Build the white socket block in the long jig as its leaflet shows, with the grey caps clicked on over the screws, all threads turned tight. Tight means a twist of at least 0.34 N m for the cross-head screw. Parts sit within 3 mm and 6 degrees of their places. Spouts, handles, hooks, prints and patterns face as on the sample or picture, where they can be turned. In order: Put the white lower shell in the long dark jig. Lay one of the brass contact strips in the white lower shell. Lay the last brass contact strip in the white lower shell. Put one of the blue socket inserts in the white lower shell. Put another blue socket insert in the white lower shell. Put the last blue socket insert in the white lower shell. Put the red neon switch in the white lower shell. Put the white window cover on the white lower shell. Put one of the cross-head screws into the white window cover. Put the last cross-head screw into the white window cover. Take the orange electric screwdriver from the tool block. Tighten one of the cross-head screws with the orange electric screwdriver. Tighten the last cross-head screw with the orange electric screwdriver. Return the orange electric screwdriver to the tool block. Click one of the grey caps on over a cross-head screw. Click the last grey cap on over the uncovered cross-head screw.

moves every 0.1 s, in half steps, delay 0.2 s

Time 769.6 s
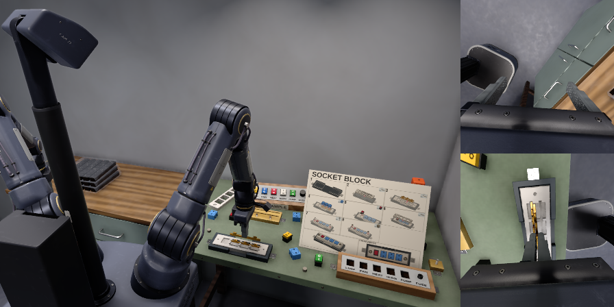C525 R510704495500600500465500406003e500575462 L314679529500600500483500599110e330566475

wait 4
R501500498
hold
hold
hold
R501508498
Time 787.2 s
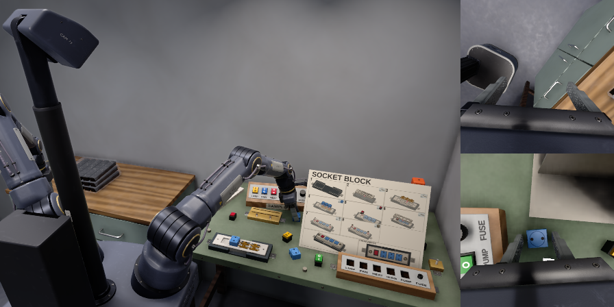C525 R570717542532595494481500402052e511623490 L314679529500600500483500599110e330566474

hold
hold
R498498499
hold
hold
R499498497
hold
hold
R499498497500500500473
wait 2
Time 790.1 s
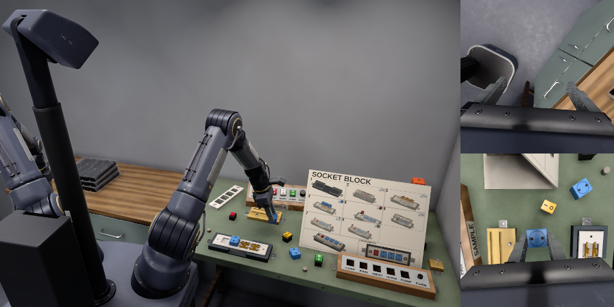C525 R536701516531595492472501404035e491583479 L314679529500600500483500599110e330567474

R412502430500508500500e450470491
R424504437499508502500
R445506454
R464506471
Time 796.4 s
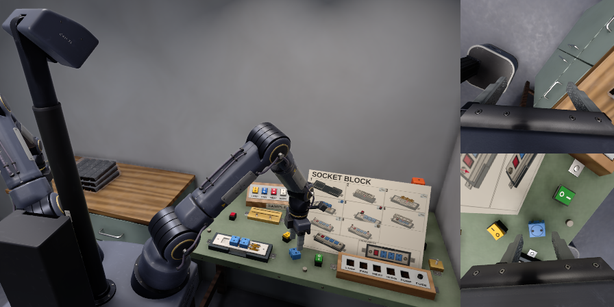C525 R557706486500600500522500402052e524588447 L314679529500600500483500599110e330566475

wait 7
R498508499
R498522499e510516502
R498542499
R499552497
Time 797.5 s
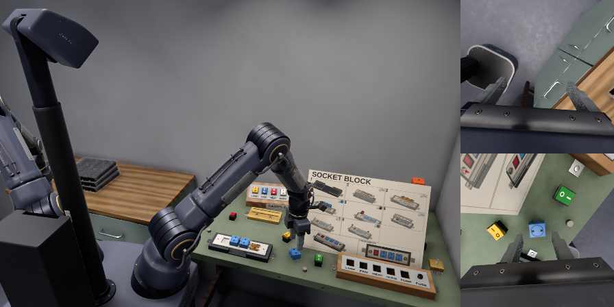C525 R557708486500600500522500402052e525589448 L314679529500600500483500599110e330566475

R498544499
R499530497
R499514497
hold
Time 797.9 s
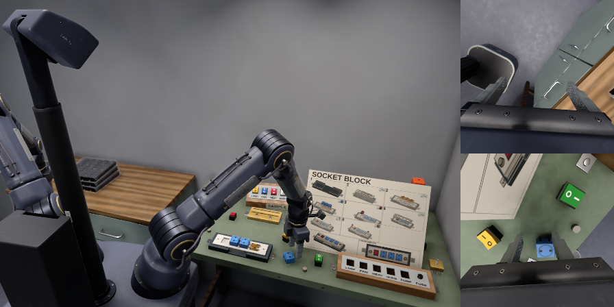C525 R557717486500600500522500402052e528595450 L314679529500600500483500599110e330567474

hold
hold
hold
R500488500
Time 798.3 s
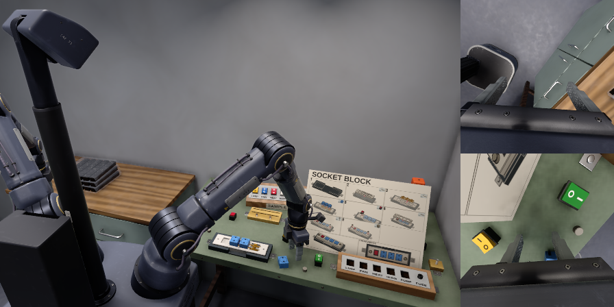C525 R557718486500600500522500402052e528596451 L314679529500600500483500599110e330567474

R500476500
R498458499
R499446497
R498450499
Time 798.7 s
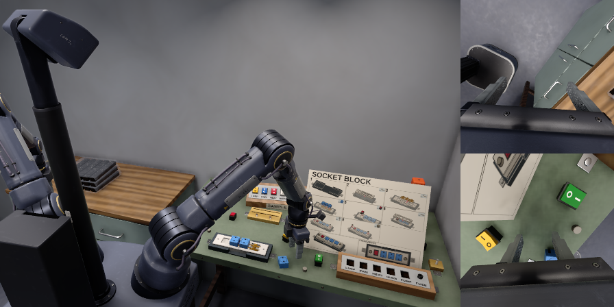C525 R557714486500600500522500402052e527593449 L314679529500600500483500599110e330567474

R498466499
R498482499
hold
hold
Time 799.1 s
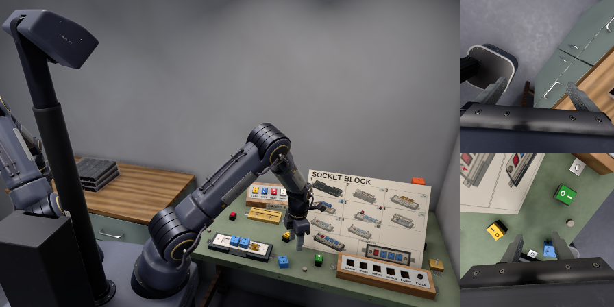C525 R557706486500600500522500402052e524588447 L314679529500600500483500599110e330567474

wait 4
R492498493500502500500
R484498487500506500500
R471498476500510500500
R461500467500514500500
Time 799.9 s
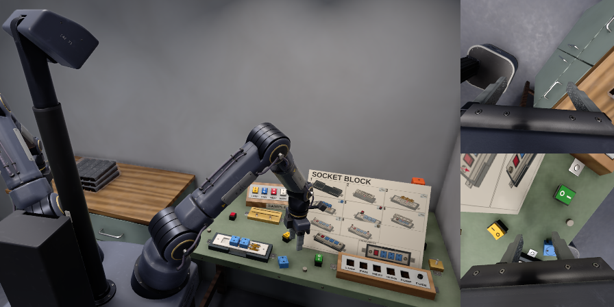C525 R556706485500600500521500402052e524587447 L314679529500600500483500599110e330567474

R455498463500516500500
R453498462500516500500
R464498471500512500500
R480500481500508500500
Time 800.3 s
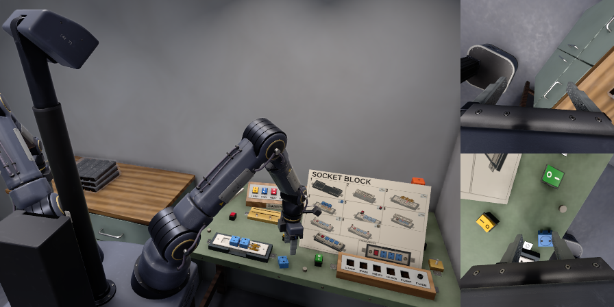C525 R548706479500600500511500401052e520582445 L314679529500600500483500599110e330567474

R491500490
hold
R498498499
hold
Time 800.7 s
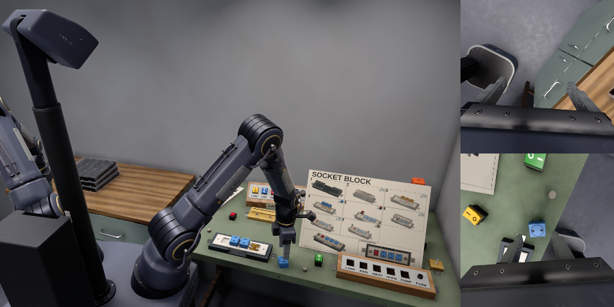C525 R544706476500600500506500400052e519581444 L314679529500600500483500599110e330567474

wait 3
R501510498
R501522498
R501542498
R499550497
R499546497
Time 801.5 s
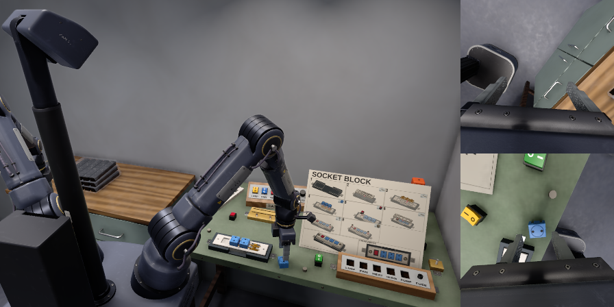C525 R544709476500600500506500400052e521584446 L314679529500600500483500599110e330567474

R499532497
hold
hold
R500498500
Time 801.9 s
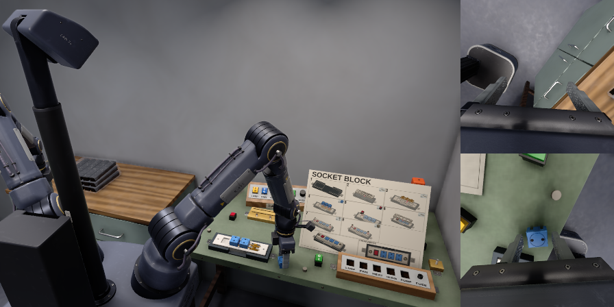C525 R544718476500600500506500400052e524589449 L314679529500600500483500599110e330567474

hold
hold
hold
R499500497500500500473
hold
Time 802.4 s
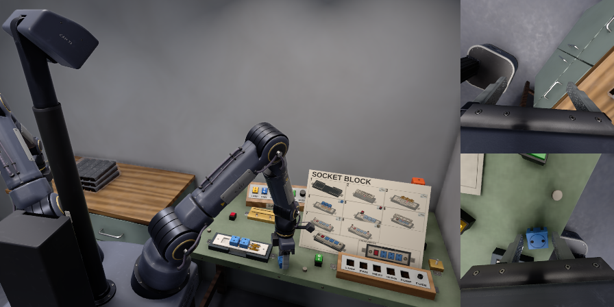C525 R544718476500600500506500400052e524589450 L314679529500600500483500599110e330567474

hold
hold
hold
hold
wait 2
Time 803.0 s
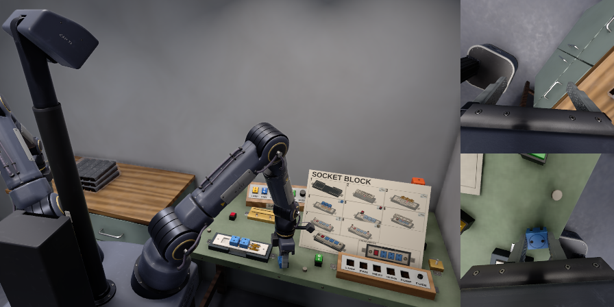C525 R544718476500600500506500400035e524589450 L314679529500600500483500599110e330567474

R501492498
R499482497
R498462499e489476478
R498438499
R486428509500508500500
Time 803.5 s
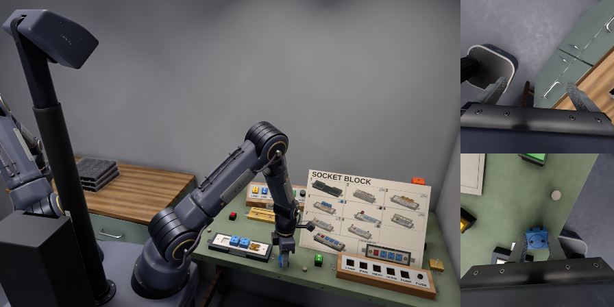C525 R544715476500600500506500400035e522586448 L314679529500600500483500599110e330566474

R458436529500520500500
R432460546500532500500
R419484556500540500500
R419500556500540500500
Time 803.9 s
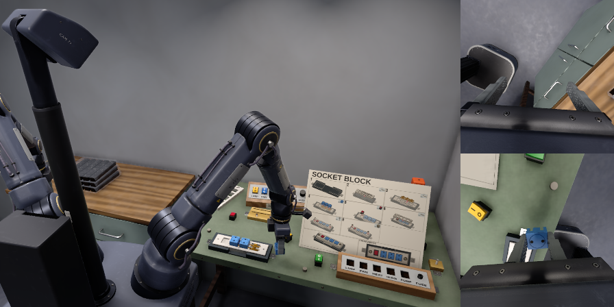C525 R537703481500600500494500400035e514577446 L314679529500600500483500599110e330566475

R428506551500536500500
R442506537502528501500
R463506522502518501500
R481504510502510501500
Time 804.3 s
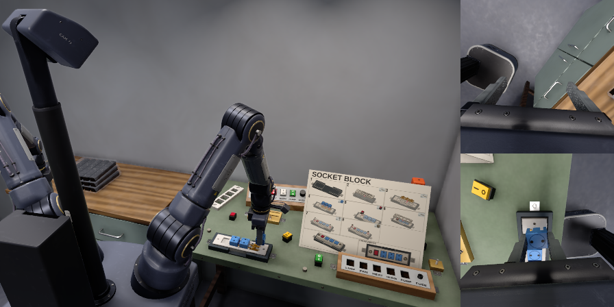C525 R523703491501600500469500405035e507576456 L314679529500600500483500599110e330566475

R494502504
hold
hold
hold
hold
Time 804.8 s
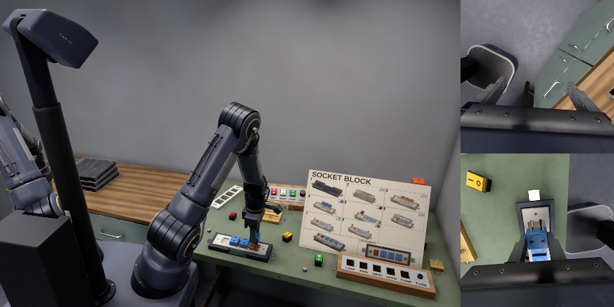C525 R520704493500600501465501406035e506576458 L314679529500600500483500599110e330566475

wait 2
R498510499
R498524499
R498532499
R501530498
R501528498
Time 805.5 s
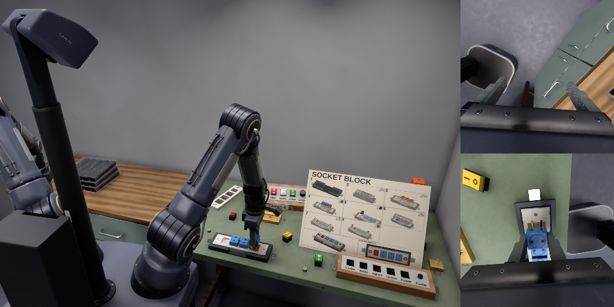C525 R520708493500600500465500406035e507579461 L314679529500600500483500599110e330566475

R501522498
R501516498
R503512499500500500500
R499514497
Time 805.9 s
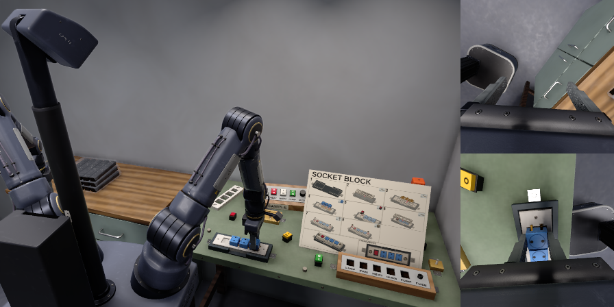C525 R520712493500600500465500406035e509582464 L314679529500600500483500599110e330566475

R495514496
R497522497
R499526497
R499528497
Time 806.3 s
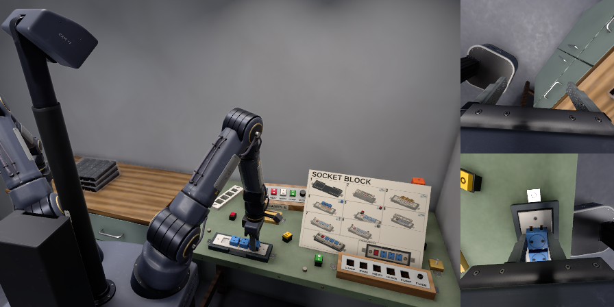C525 R520714493500600500465501406035e509583465 L314679529500600500483500599110e330566475

R499526497
R499514497
R499504497e503502497
R499502497
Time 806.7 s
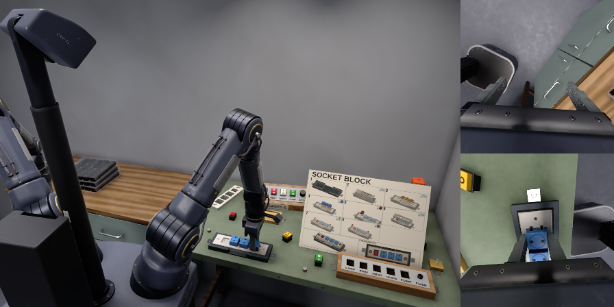C525 R520714493500600500465500406035e509583465 L313679529500600500483500599110e330567475

hold
hold
hold
hold
R499502497500500500512
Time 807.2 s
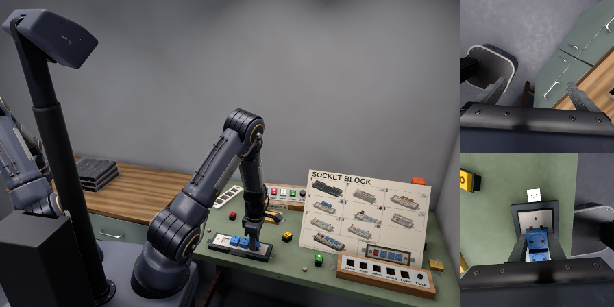C525 R520714493500600500465500406035e509583464 L314679529500600500483500599110e330566475

hold
hold
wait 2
R501498498
R501490498
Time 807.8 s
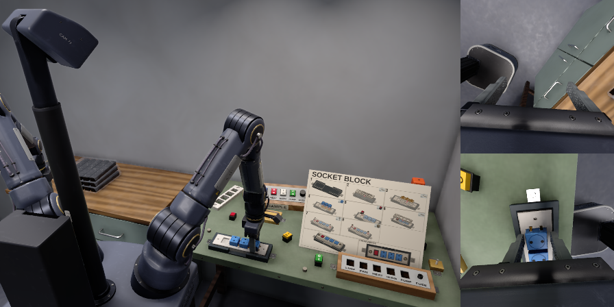C525 R520714493500600500465500406047e510583465 L314679529500600500483500599110e330566475

R500478500
R494466515
R484456541
R474462569500502500500
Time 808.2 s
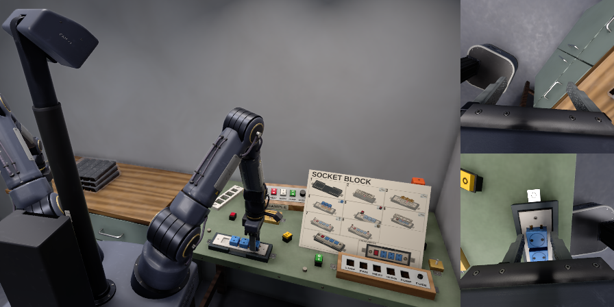C525 R520710494500600500465500406047e508581463 L314679529500600500483500599110e330566475

R466480592
R461496603500502500500
R460500611500502500500
R461500609
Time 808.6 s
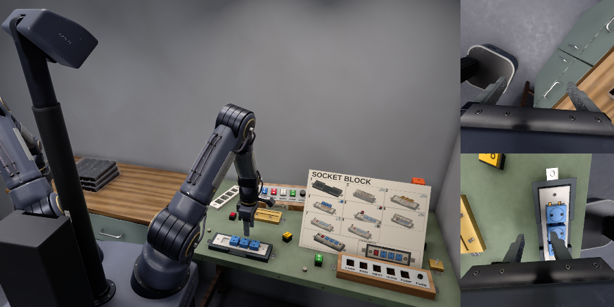C525 R513706511500600500464500407047e502581470 L314679529500600500483500599110e330566475

R461502609502502501500
R461502603502502501500e476544555
R465502594e478544549
R472500575500502500500e479538541
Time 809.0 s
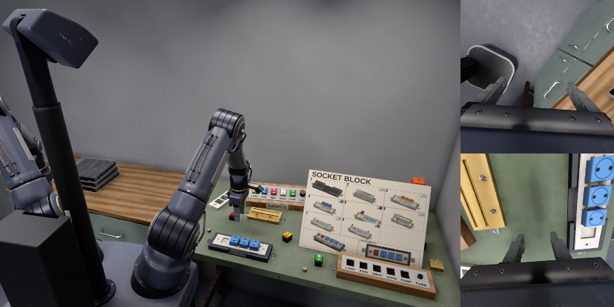C525 R505706534500600500462500407047e496589482 L314679529500600500483500599110e330566474

R481500553e484528528
R490500530e491516516
Re497508507
hold
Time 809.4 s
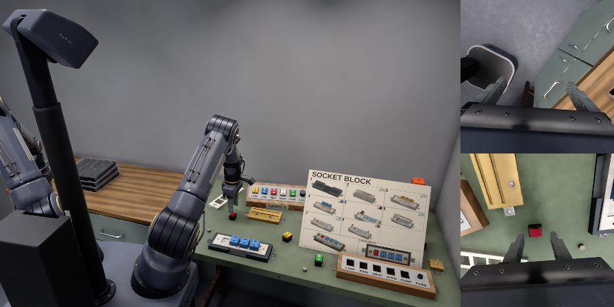C525 R500706546500600499462499408047e493595488 L314679529500600500483500599110e330566474

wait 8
R501498496
hold
hold
hold
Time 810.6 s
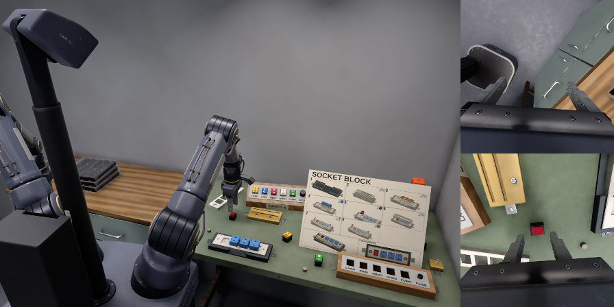C525 R501706546500600500462500408047e493595488 L314679529500600500483500599110e330566474

R500510500
R498522499
R499540497
R499550497
R499548497
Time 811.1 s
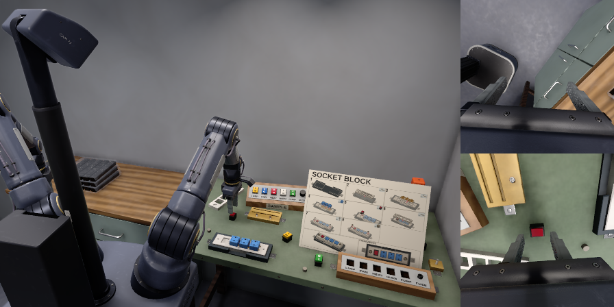C525 R500711546500600500462500408047e493598490 L314679529500600500483500599110e330566474

R500532500
R501514498
hold
hold
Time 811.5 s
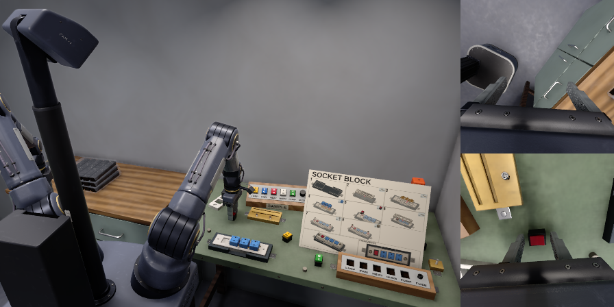C525 R500718546500600500462499408047e493602493 L314679529500600500483500599110e330566474

hold
R499498497501500498474
hold
hold
R501500498
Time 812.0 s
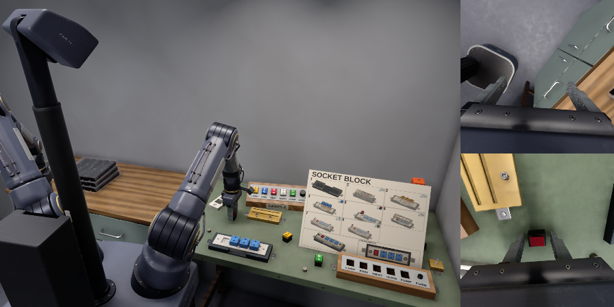C525 R500718546501600500462500408046e493602493 L314679529500600500483500599110e330566474

hold
hold
R501494498
R501482498
R501462498
